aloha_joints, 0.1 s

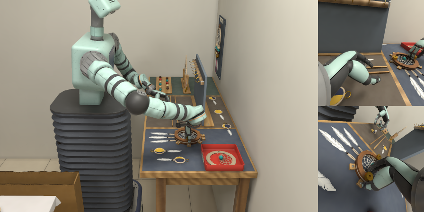R joints 59 62 -71 81 137 -66 -61, 484 -247 35, 0 -1 -100, -3 100 -1, 30, tips 12 18 105, 20 60 106, 6 61 105. L joints 20 36 -56 132 13 -74 130, 366 14 79, 19 -72 -67, -97 -25 0, 20, tips 13 -17 105, 13 -62 105, 5 -36 62. Torso joints 266. Base. Camera 345 -1509 798, 0 91 -42, 100 0 0
[0.358, 0.633, -0.972, 2.295, 0.222, -1.292, 2.274, 0.24, 0.013, -0.017, 0.105, 0.013, -0.062, 0.105, 0.005, -0.036, 0.062, 1.028, 1.081, -1.231, 1.408, 2.400, -1.146, -1.065, 0.37, 0.012, 0.018, 0.105, 0.020, 0.060, 0.106, 0.006, 0.061, 0.105, 0.266, 0.000, 0.000, 0.000]

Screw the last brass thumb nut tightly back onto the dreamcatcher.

[0.357, 0.634, -0.972, 2.296, 0.221, -1.291, 2.274, 0.25, 0.013, -0.017, 0.105, 0.012, -0.062, 0.105, 0.005, -0.036, 0.062, 1.094, 0.932, -1.220, 1.184, 2.553, -1.591, -1.321, 0.37, 0.012, 0.017, 0.105, 0.020, 0.060, 0.106, 0.006, 0.060, 0.105, 0.266, 0.000, 0.000, 0.000]
